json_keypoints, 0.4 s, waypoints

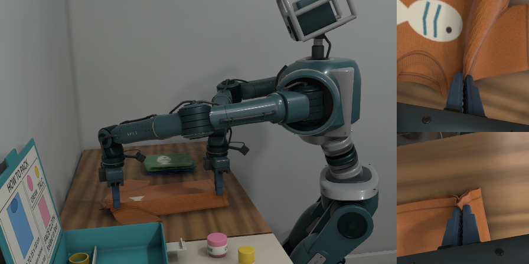R 314 166 42, -1 -1 -100, -48 88 0, 3. L 593 323 41, 1 0 -100, -49 87 0, 4. Base. Camera -26 1484 579, 28 -93 -24, -96 -28 -3
{"right": {"points": [314.5, 167.2, 162.1, 319.2, 156.2, 42.1, 307.9, 176.6, 42.1]}, "left": {"points": [592.1, 323.3, 161.4, 586.9, 333.4, 41.4, 598.5, 312.7, 41.5]}, "base": [0.0, 0.0, 0.000]}

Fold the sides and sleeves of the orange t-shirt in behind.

{"right": {"points": [313.1, 164.3, 189.5, 314.9, 157.6, 69.2, 305.0, 175.6, 69.8]}, "left": {"points": [588.9, 322.9, 188.5, 584.0, 332.1, 68.5, 594.4, 313.4, 68.6]}, "base": [-0.1, 0.0, 0.000]}
